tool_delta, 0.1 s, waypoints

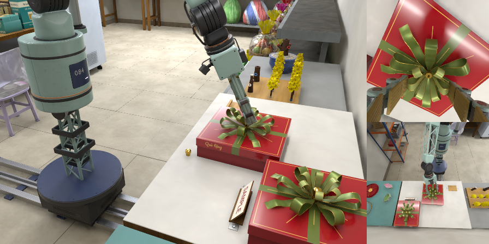R 211 460 912, 42 91 1, -3 0 100, 89. Base. Camera 600, 0 48 88, 100 1 0

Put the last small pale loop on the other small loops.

R501500501500500500499 B500500500
